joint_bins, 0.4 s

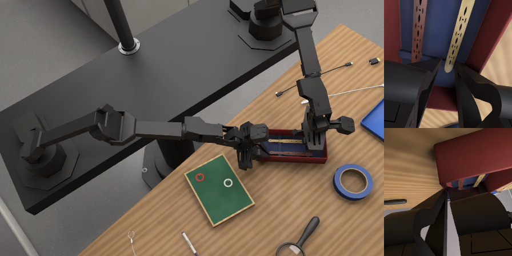R joints 56 61 41 -9 29 11, 483 134 52, 48 58 -66, -78 63 -2, 2. L joints 23 37 80 0 64 74, 512 281 23, -2 1 -100, -78 63 2, 19. Camera 807 -236 1147, -44 18 -88, 55 83 -10

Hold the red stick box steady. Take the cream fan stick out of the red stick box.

128 128 128 128 128 128 0 128 128 128 128 129 128 24
